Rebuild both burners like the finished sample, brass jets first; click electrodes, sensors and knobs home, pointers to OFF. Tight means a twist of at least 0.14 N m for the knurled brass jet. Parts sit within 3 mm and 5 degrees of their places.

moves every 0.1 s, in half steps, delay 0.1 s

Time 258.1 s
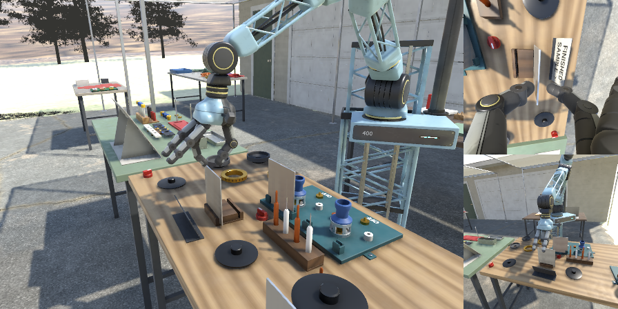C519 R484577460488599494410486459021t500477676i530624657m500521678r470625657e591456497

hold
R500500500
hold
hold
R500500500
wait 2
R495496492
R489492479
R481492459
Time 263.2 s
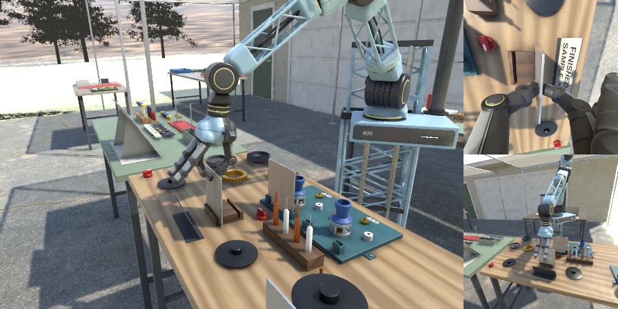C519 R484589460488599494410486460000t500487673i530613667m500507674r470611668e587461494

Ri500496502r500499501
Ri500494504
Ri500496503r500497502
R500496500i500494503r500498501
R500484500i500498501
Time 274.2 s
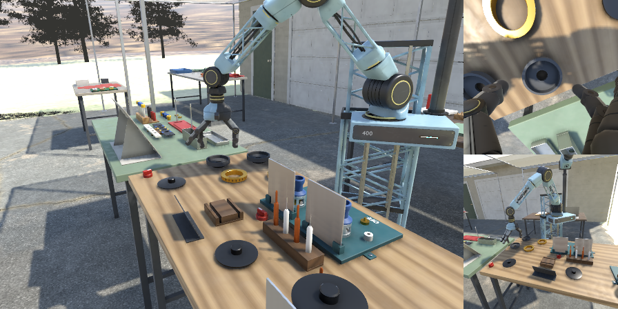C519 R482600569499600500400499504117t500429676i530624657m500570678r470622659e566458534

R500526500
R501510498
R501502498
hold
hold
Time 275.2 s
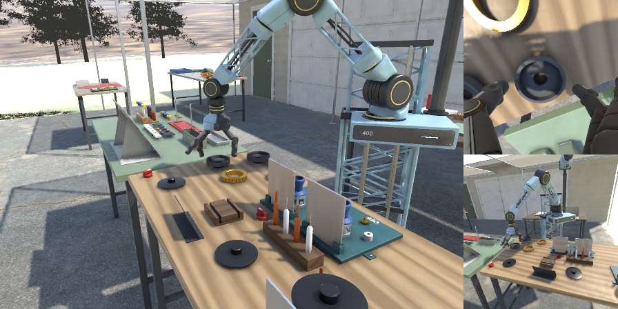C519 R481610570498600500400498504116t500430676i530624657m500569678r470622659e561462535

R501534498i500500501m500496500e485518501
R500520500t500509501i500496504m500487501r500500499e490512503
R499508502t500501500i500501500m500499500r500503497e496504500
Rt500504500i500499501m500492500r500503497e497502501
Rt500497499i500502498m500506499
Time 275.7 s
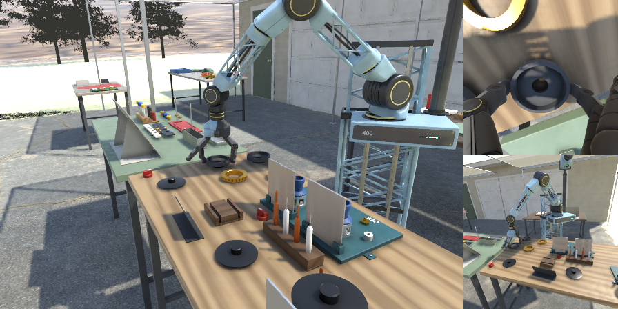C519 R481616570498600500400498504102t500435676i530624658m500561679r470619662e557466535

Rt500498499i500501499m500500499r500505495
Rt500502500
Rt500506500m500499500
Rm500501500
Rt500501500m500499500
Rt500507500i500500499m500487500r500504497
Rt500515500i500497503m500475499r500501500
Rt500521499i500493505m500467497r500496503
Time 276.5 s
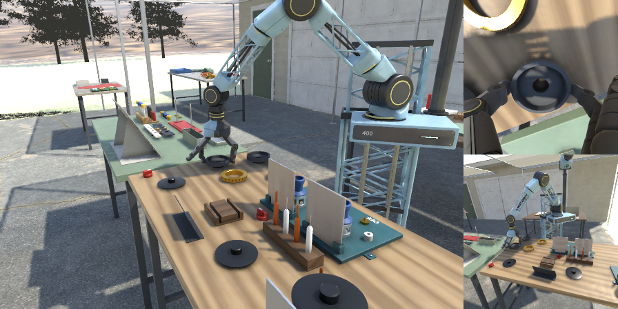C519 R481617570498600500400498504099t500438676i530622659m500560678r470620662e557466535

Ri500493506r500491507
Rt500523499i500492506m500467496r500492506
Ri500492505r500495503
Ri500492505r500498501
Rt500522499i500493504
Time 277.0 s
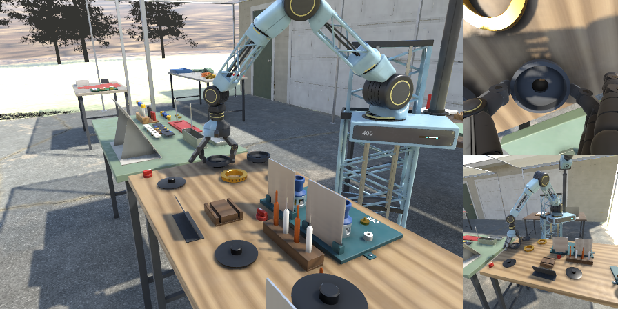C519 R481616570498600500400498504096t500439676i530611668m500558678r470608670e557466535

R502496501i500492504r500503498
R503482499
R504462495i500493503
R512428481499506502500i500493503
R524400464500512500500
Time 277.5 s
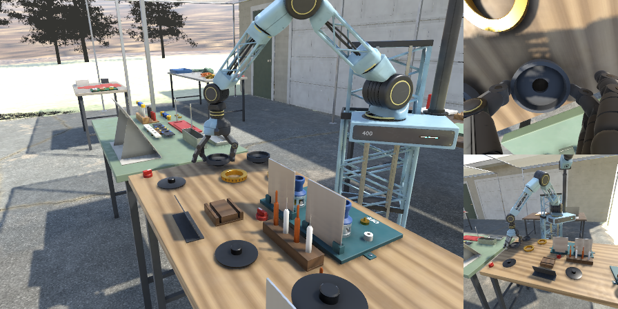C519 R482613570498600500400498504096t500439676i530600674m500558678r470604673e559464535

R543392443500518500500
R554396426500522500500
R558404419501524498500
R557408417501526498500e593452456
R560416416501526498500e593454473
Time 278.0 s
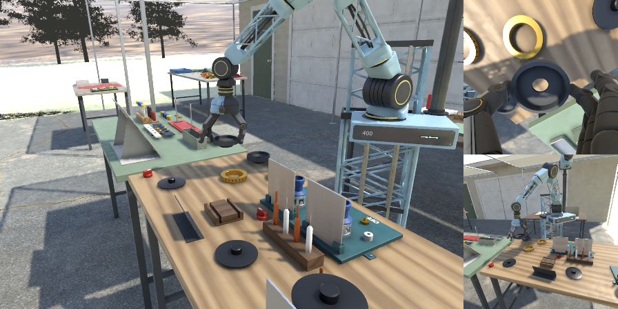C519 R493587554497600500402497521096t500439676i530595676m500558678r470605672e582447526

R564428409499528497500e591448509
R570442405499530497500e581448535
R572466399501530498500e570462524
R574486395501532498500
R575498392499532497500
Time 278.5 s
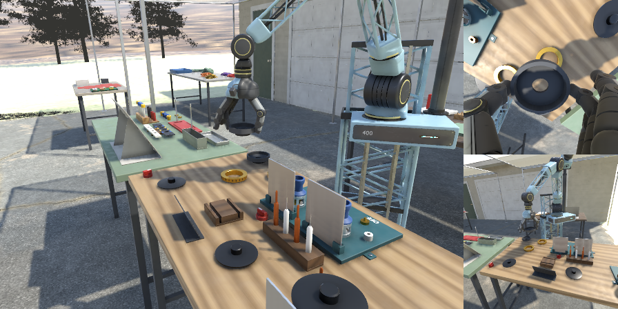C519 R512571526498600501413497550096t500439676i530595676m500558678r470605672e609434526

R574496395498532499500
R575498398500530500500
R575498398501532498500
R575498398499532497500
R574498400498532499500
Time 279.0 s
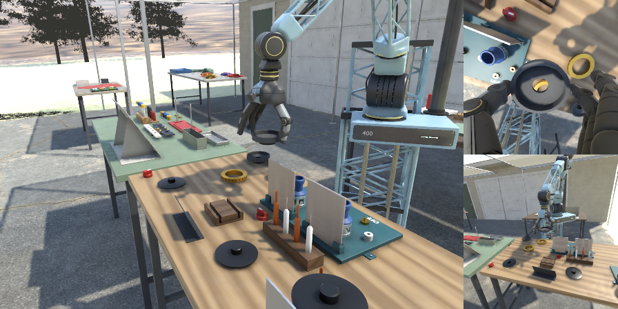C519 R530571501498600502430497571096t500439676i530595676m500558678r470605672e620431521

R570500405498530499500
R563508413499526497500
R546528434499520497500
R531548458498514499500
R514560480
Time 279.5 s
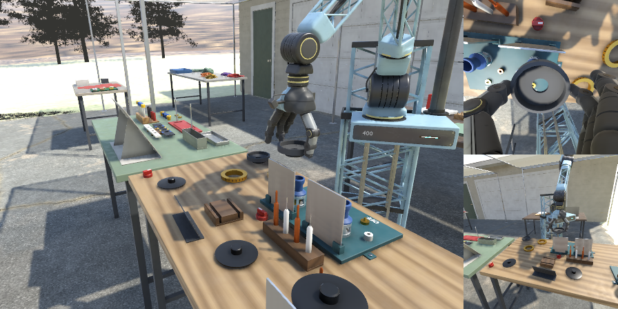C519 R547574476499600502451498587096t500439676i530595676m500558678r470605672e629432513

R505562493
R500548500500500500500
R499528502
R501510503
hold
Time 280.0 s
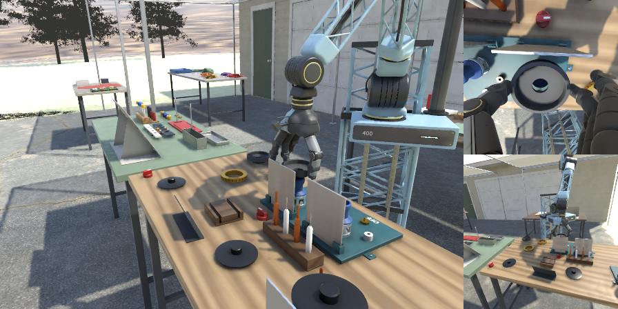C519 R549588473500600502454498589096t500439676i530595676m500558678r470605672e625438504

hold
hold
hold
R500500500
R501504498501500503500
R501506498
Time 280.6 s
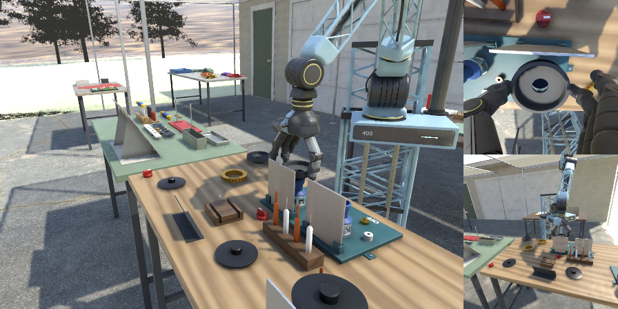C519 R549589473499600501454498589096t500439676i530595676m500558678r470605672e625438504

R500506500
R499506502
R499508502
R500508500
R500506500
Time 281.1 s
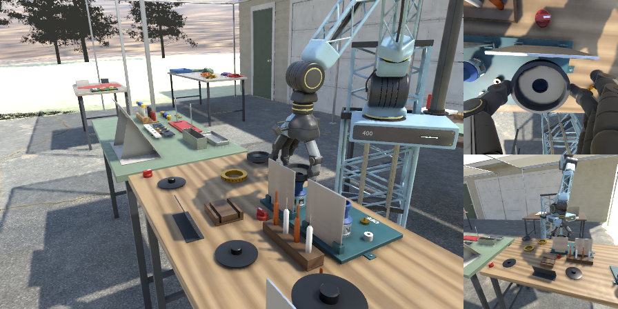C519 R549591473498600502454497589096t500439676i530595676m500558678r470605672e624439502

R500506500
R502506501
R500496500
hold
hold
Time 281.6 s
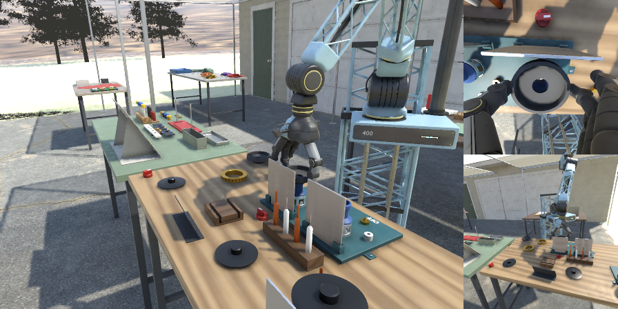C519 R549593473498600502454498589096t500439676i530595676m500558678r470605672e624439501

hold
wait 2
R502502501t500515499m500477498r500502499
Rt500504500m500493500r500501500
Rt500499500m500500501
R500496500m500500501
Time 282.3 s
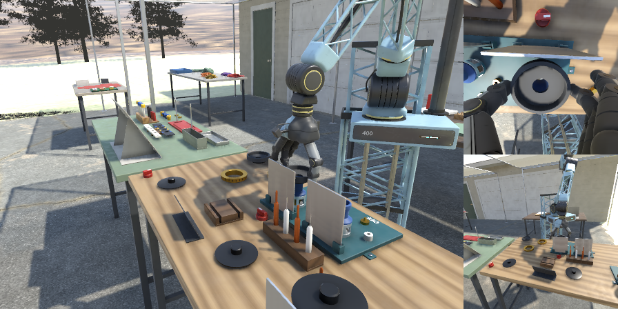C519 R549593473498600502454498589097t500438676i530595676m500559678r470606672e624439501

R500482500t500499500m500500501
R499466502t500499500m500500499
R496450516500496500500t500496500i500502499m500503499r500502499
R494444534501492498500t500490500i500512494m500508499r500508494
R486462561500484500500i500517491m500509500r500508495
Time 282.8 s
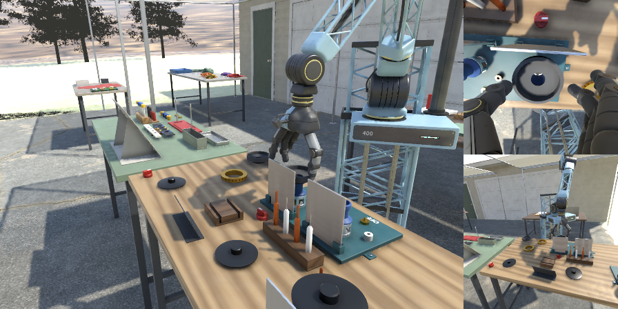C519 R548583477499600502451498587106t500434676i530598675m500563678r470607671e627435508

R480484587500478500500i500517490r500513490
R475496606501474498500i500516489r500512491
R473498618501470498500t500499500i500513490r500511491
R471500622500470500500t500501500i500510492
R473500622500470500500
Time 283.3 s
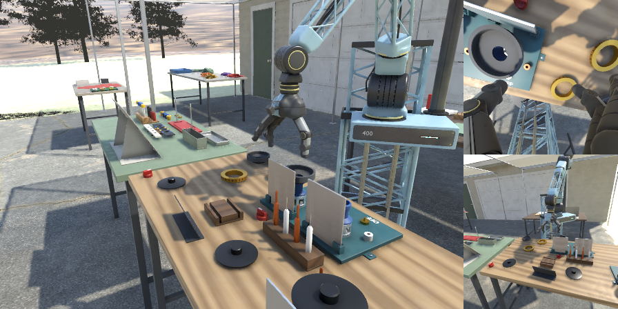C519 R543581502499600501433498574119t500427676i530620661m500569678r470622659e624431521

R473500622502470501500r500502498
R471500622502470501500i500502499
R471500622502470501500
R473502622502470501500
R474504619502470501500
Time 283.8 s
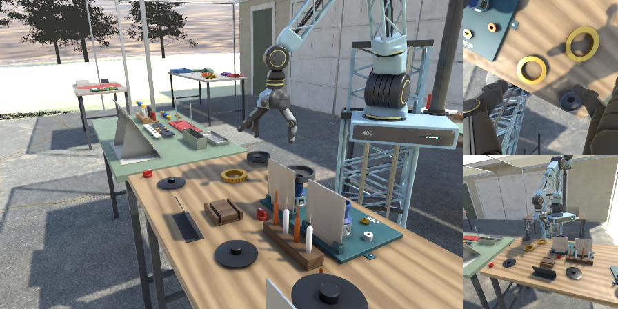C519 R536581535498600500414498551118t500428676i530625657m500569678r470625657e618428534

R474506614500470500500
R475518606501474498500e455512513
R479532597503476499500
R480542587502478501500
R480554580501480503500
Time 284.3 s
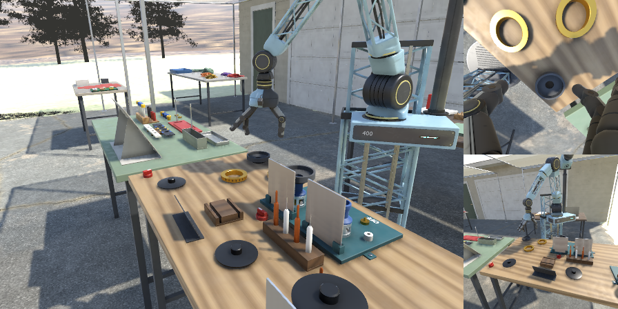C519 R530586564499600500404499528118t500428676i530625657m500569678r470625657e606431541

R483566573502482501500
R488572555502486501500e422536513
R492572538501492503500e429536512
R497558520501496503500e449528515
R499538508500498500500e472516517
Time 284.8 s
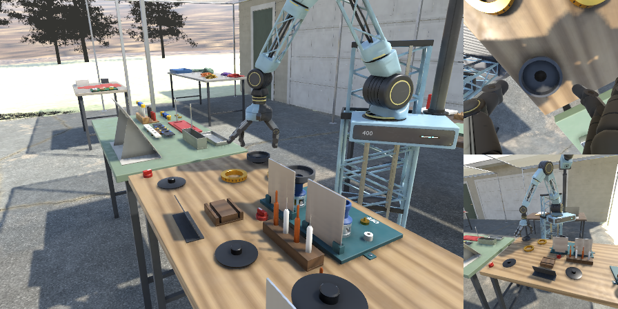C519 R526604580498600500401498515118t500428676i530625657m500569678r470625657e586440546

R502516501e489506513
Re498500506
R501500498
hold
hold
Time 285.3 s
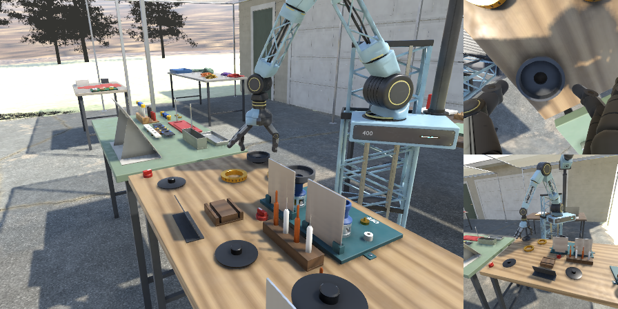C519 R526608580498600500401498514118t500428676i530625657m500569678r470625657e582442549

R500504500
R500512500m500499500
R500526500t500504500m500496500
R500536500t500503500m500495500r500499501
R500534500t500499500m500499500r500500501
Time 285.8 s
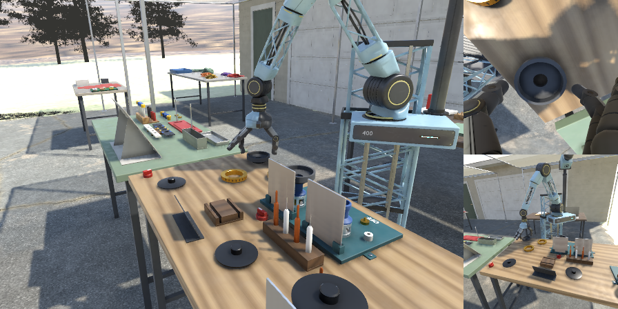C519 R526612580498600500401498515114t500430676i530625657m500567678r470625657e580444550

R501524498t500502500m500499500
R503514499t500504501i500499501m500491501r500499501
Rt500500499i500499500m500499500r500500499
Rt500502500i500500499r500501499
Rt500499499i500501499m500501499
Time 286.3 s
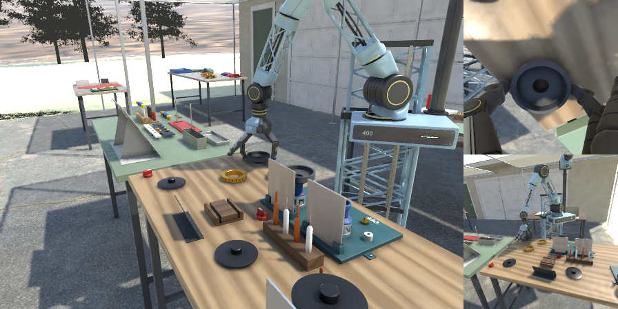C519 R526617580498600500401498515107t500432676i530623658m500562679r470622659e575447551

Rt500503500m500496500
Rt500505500
Rt500506500m500495500
Rm500500499
R500500500t500503500m500501500
Rt500503500
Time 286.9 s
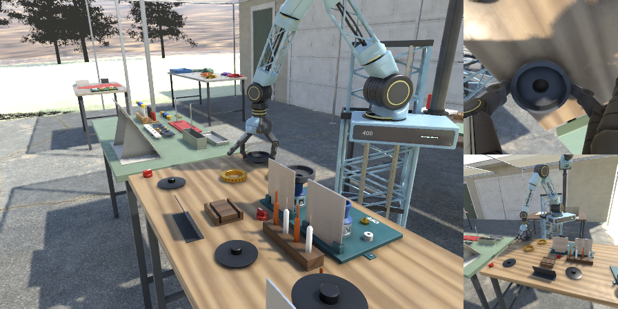C519 R526617580498600500401498515101t500437676i530625657m500561678r470623659e575447551

Rt500499500m500498500
Rt500507500i500496503m500485500r500500499
Rt500515500i500493506m500473498r500496503
Rt500521500i500493506m500467497r500493506
Ri500492506r500493505
Rt500522499i500492506m500467496r500495504
Ri500492506r500495503
